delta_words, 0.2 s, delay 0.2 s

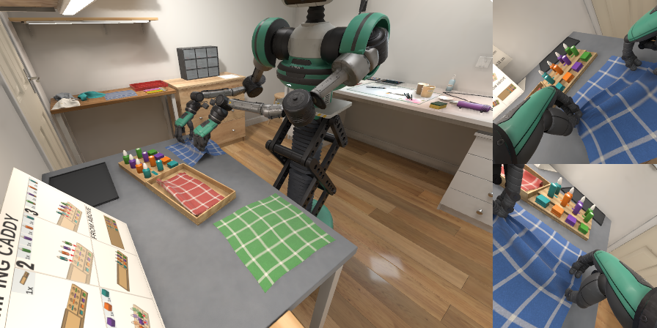R -316 496 1066, 2 100 -4, -74 -1 -68, 29, tips 15 25 124, 24 69 126, 6 69 125, -10 40 66, -21 39 59. L -202 465 910, -4 100 3, 89 2 45, 0, tips 15 -48 121, 22 -52 125, 5 -51 123, -10 -43 56, -22 -42 51. Base. Camera 512, -1 52 85, 100 2 0

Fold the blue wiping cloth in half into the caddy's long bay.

R down 4 tipaway 0 close 11t500505500i500493500m500495500r500500500l500500500 L right 0t503483492i498512494m501508495r500500500l500500500 B500500500
